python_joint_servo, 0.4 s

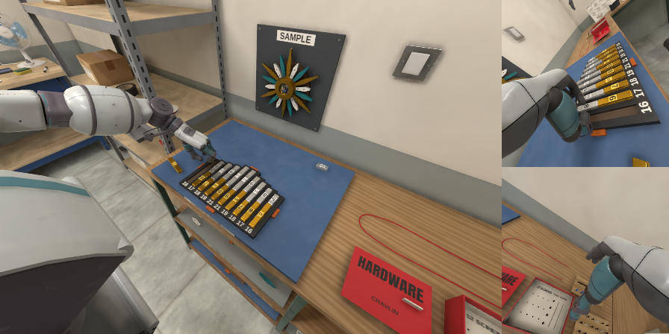R joints 14 89 20 130 -106 72 -138, 556 -414 319, 0 0 -100, 100 0 0, 119, tips 21 -14 152, 30 130 154, 6 130 155. L joints 98 94 -101 95 143 -54 -99, 514 574 74, 17 -14 -98, -34 92 -19, 8, tips 24 -38 133, 27 -79 135, 9 -54 92. Torso joints 498. Base. Head 39 44. Camera 167 51 619, 56 45 -70, 63 -78 0
right.servo_j([0.239, 1.561, 0.342, 2.266, -1.857, 1.253, -2.405])
right.gripper.move(0.119)
right.move_thumb(0.021, -0.014, 0.152)
right.move_index(0.030, 0.130, 0.154)
right.move_middle(0.006, 0.130, 0.155)
left.servo_j([1.705, 1.642, -1.760, 1.661, 2.500, -0.935, -1.730])
left.gripper.move(0.008)
left.move_thumb(0.024, -0.038, 0.133)
left.move_index(0.027, -0.079, 0.135)
left.move_middle(0.009, -0.054, 0.092)
torso.move(0.498)
base.move(0.000, 0.000, 0.000)
head.move(0.678, 0.774)

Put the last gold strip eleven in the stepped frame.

right.servo_j([0.238, 1.566, 0.341, 2.266, -1.857, 1.250, -2.403])
left.servo_j([1.710, 1.754, -1.786, 1.721, 2.465, -0.760, -1.527])
left.move_index(0.027, -0.078, 0.136)
left.move_middle(0.009, -0.055, 0.092)
